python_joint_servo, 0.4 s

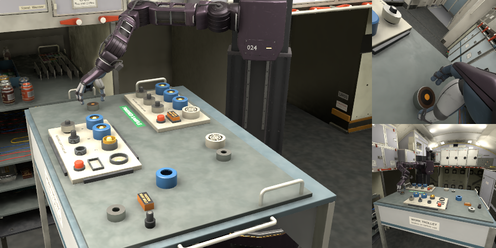R joints 61 95 -77 96 53 -60 77, 383 -577 850, 0 0 -100, 49 -87 0, 59, tips 12 4 104, 20 75 106, 6 75 105, -8 34 56, -18 33 50. Torso joints 586. Base. Camera 1839 -19 1438, -90 -14 -41, -15 99 0
arm.servo_j([1.065, 1.658, -1.348, 1.671, 0.926, -1.049, 1.342])
arm.gripper.move(0.059)
arm.move_thumb(0.012, 0.004, 0.104)
arm.move_index(0.020, 0.075, 0.106)
arm.move_middle(0.006, 0.075, 0.105)
arm.move_ring(-0.008, 0.034, 0.056)
arm.move_little(-0.018, 0.033, 0.050)
torso.move(0.586)
base.move(0.000, 0.000, 0.000)

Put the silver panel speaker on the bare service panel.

arm.servo_j([1.037, 1.648, -1.376, 1.665, 0.898, -1.009, 1.385])
arm.gripper.move(0.043)
arm.move_thumb(0.012, 0.012, 0.104)
arm.move_index(0.020, 0.068, 0.106)
arm.move_middle(0.006, 0.066, 0.106)
arm.move_ring(-0.008, 0.034, 0.055)
arm.move_little(-0.017, 0.033, 0.049)
